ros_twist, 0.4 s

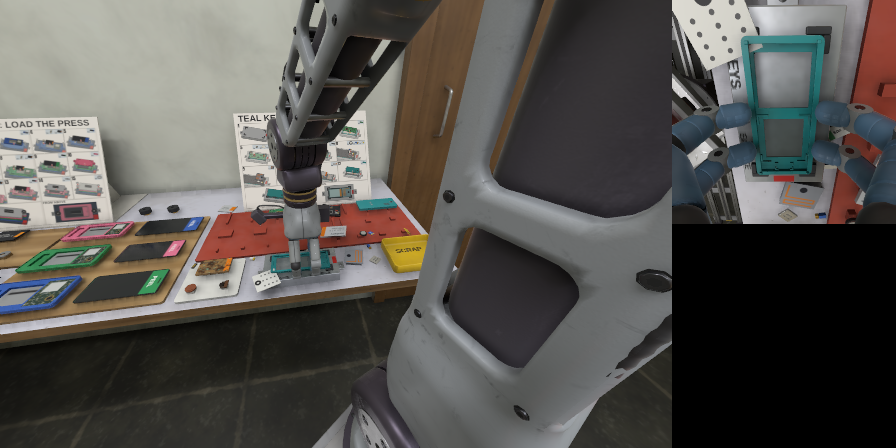R 631 -53 25, 1 2 -100, 86 -51 -1, 48, tips 18 -32 132, 18 32 131, -18 31 131, -18 -32 131. Base. Head -41 34. Camera 313 132 368, 63 -54 -56, -66 -76 0

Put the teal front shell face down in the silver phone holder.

twist: {linear: {x: 0.001, y: 0.002, z: 0.007}, angular: {x: 0.00, y: 0.00, z: 0.00}}
gripper: {position: 0.032}
thumb: {thumb_x: 0.000, thumb_y: 0.000, thumb_z: 0.000}
index: {index_x: 0.000, index_y: 0.000, index_z: 0.000}
middle: {middle_x: 0.000, middle_y: 0.000, middle_z: 0.000}
ring: {ring_x: 0.000, ring_y: 0.000, ring_z: 0.000}
cmd_vel: {linear: {x: 0.000, y: 0.000}, angular: {z: 0.000}}
head: {pan: 0.00, tilt: 0.00}
